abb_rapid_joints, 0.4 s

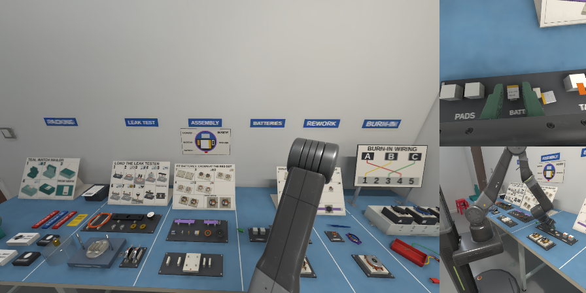R joints 21 46 101 96 23 55, 558 -91 47, 64 17 -75, 26 -97 0, 28. Torso joints 460. Base. Camera -79 27 742, 89 28 -35, 30 -96 0
MoveAbsJ [20.9,45.5,100.9,95.6,23.0,55.5], vmax, fine, tool0;
g_MoveTo 28.0;
Set_torso [460.1];
Set_base [0.0,0.0,0.0];

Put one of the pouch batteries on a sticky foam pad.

MoveAbsJ [21.4,46.6,100.9,97.8,23.5,52.7], vmax, fine, tool0;
Set_base [0.0,-0.1,0.0];
